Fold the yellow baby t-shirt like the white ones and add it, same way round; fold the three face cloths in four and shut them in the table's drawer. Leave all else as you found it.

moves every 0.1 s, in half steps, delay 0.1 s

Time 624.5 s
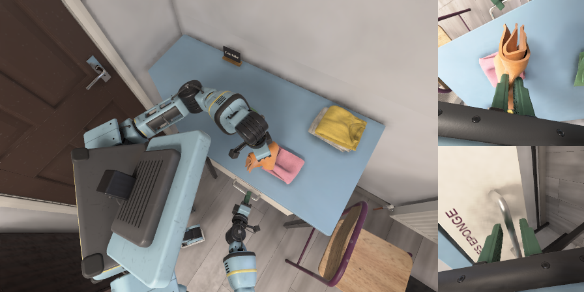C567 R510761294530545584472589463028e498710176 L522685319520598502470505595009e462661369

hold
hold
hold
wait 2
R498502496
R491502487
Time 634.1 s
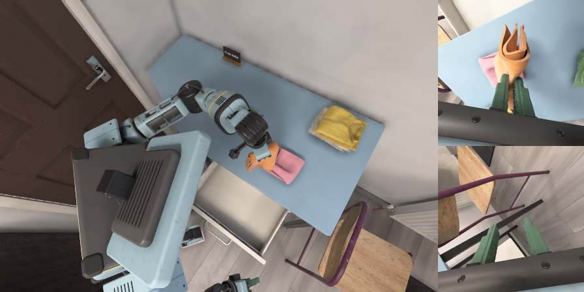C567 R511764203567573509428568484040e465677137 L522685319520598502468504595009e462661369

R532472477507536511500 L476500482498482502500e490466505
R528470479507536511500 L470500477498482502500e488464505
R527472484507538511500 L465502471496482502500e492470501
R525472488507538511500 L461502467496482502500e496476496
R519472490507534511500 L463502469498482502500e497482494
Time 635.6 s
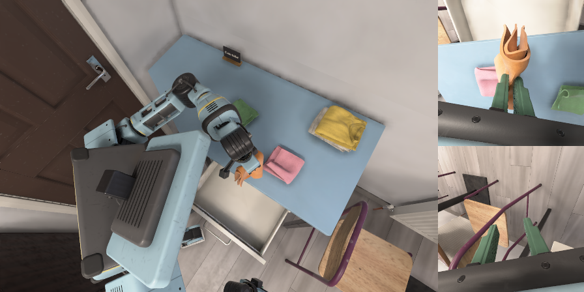C567 R523751196551585485422553533040e468676138 L508686308516599504444506582009e460651369

R508468503507534511500 L469502465498482502500
R507466513511518511500 L473504464496486502500
R508462523513500511500 L473506464496490502500
R511456535515490511500 L473508462494492501500
R514450547515488511500 L475510462494492501500
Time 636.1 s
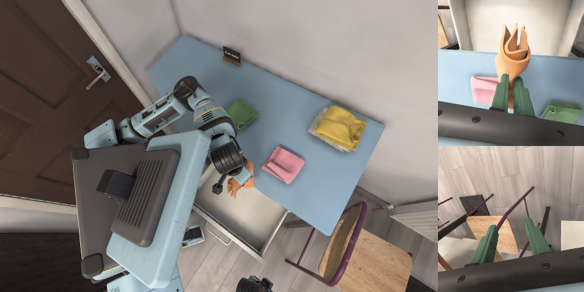C567 R525742198537591483425540553043e471678140 L500687298514599503433507574009e462650364

R517444557515488511500 L475512462494492501500
R520442563517488511500 L477514462494492503500e507500483
R520442568517488513500 L479516464494494503500e506498481
R523442574515488513500 L481518468494494501500
R523446578515488511500 L486518475494492501500
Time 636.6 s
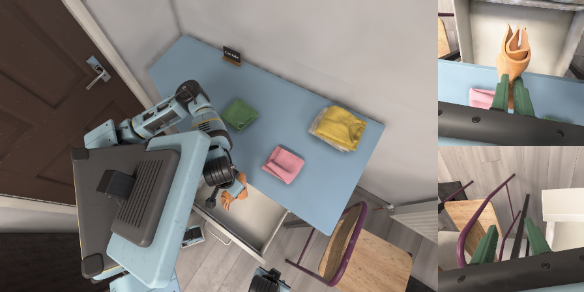C567 R530727214528596501416524549043e479682145 L493690288513599499428510569009e463651360

R523450580515490511500 L490520483494492501500
R525456580515490511500 L495522486
R525464580515488511500 L497524488498496500500
R525474578515488511500 L499528490498496500500
R525484574515492509500e541508557 L499534492498496500500
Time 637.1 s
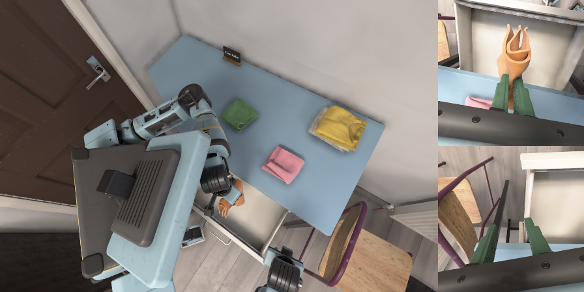C567 R536715235517597517410508542043e496689161 L491696283513599496424512564009e465654358

R524492572511498507500 L501538494
R526498568507506507500 L501540494498496500500
R528502568505510506500 L501544494
R528502568505510506500 L501548494498496498500
R528500570505510506500 L501552494
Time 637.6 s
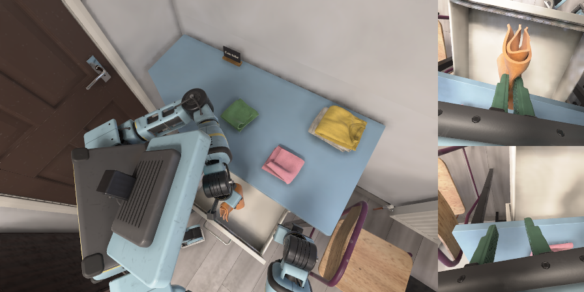C567 R543713254509596526409497542043e506692178 L491707281513599495423513562009e466660358

R530500570505510506500 L503554494498496500500
R530500572503510506500 L506556495
R531500574503510506500 L506552495498498500500e502526502
R533500573504510504500 L502534498e500510502
R533500573504510504500 Le500502500
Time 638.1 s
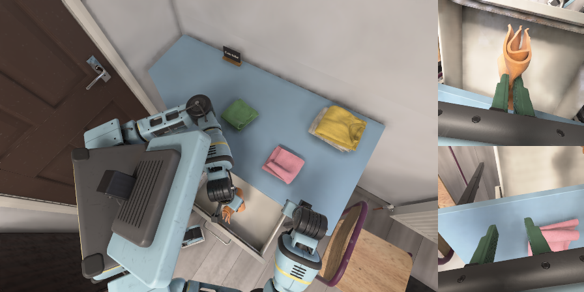C567 R551713274506596528414490550043e513691198 L492721280513599495421514560009e468668357

R535500575505510506500
R535502577505510506500 L500500500500498500500
R537500577505510506500
R535500573502508504500
R522500546502504502500
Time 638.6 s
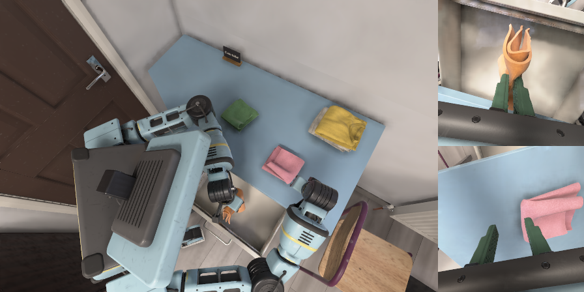C567 R561713294502595531420483557043e515687220 L492723279513599495421514559009e468668357

hold
hold
hold
R500500502
hold
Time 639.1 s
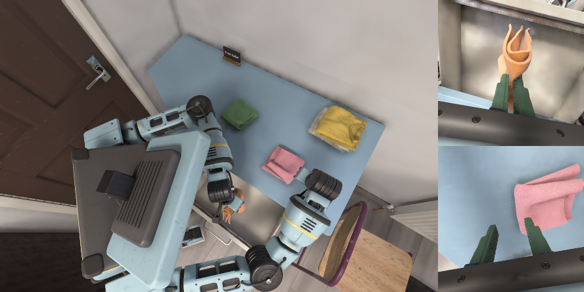C567 R563713300502595532421482559043e515685227 L492723279513599495421514559009e468668357

hold
hold
hold
hold
hold
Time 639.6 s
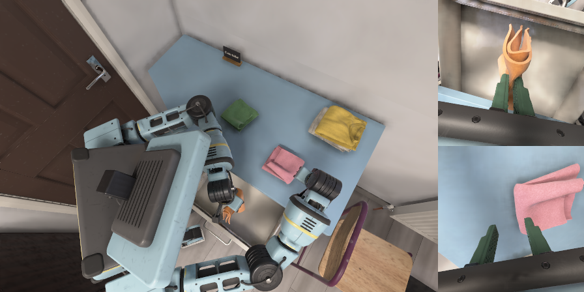C567 R563713300502595532421482559043e515685227 L492723279513599495421514559009e468668357

hold
hold
hold
hold
hold
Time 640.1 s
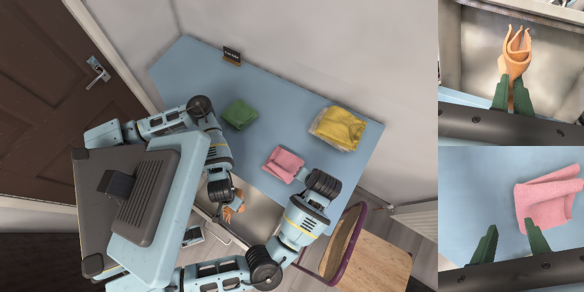C567 R563713300502595532421482559043e515685227 L492723279513599495421514559009e468668357

hold
hold
hold
hold
hold
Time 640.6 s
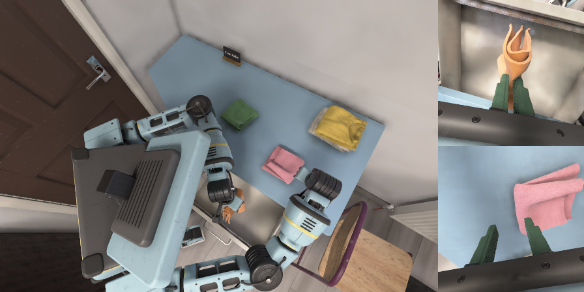C567 R563713300502595532421482559043e515685227 L492723279513599495421514559009e468668357

hold
hold
hold
hold
hold
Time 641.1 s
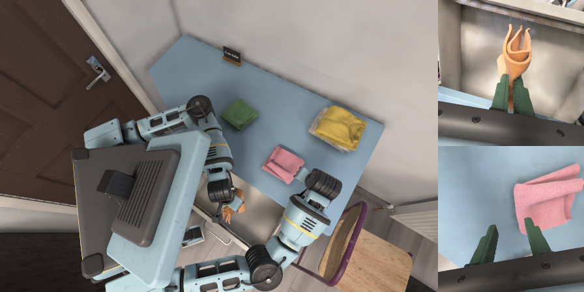C567 R563713300502595532421482559043e515685227 L492723279513599495421514559009e468668357

L496520502
L491542507498500498500
R500500500 L487550511
L483546514498500496500
L479542516498500496500
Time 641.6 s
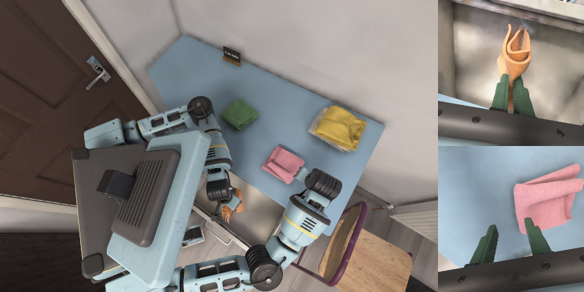C567 R563713300502595532421482559043e515685227 L490731281514599494421515559008e467672359

L474538520498498496500
L470536525498498496500
L468536525496500496500e485516531
L464538525496500496500
L462540527
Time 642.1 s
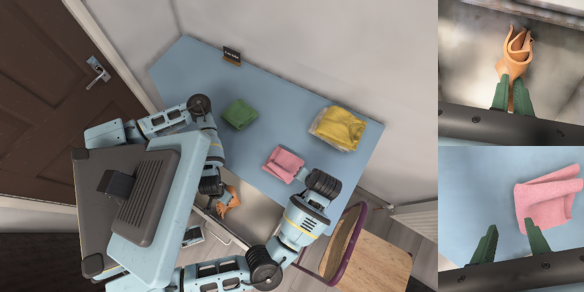C567 R563713300502595532421482559043e515685227 L482741287518598491422520559008e464678367

L462540529498500496500
L464538527498500496500
L466534525498500496500
L468534523498500498500
L472532523498500498500e480516528
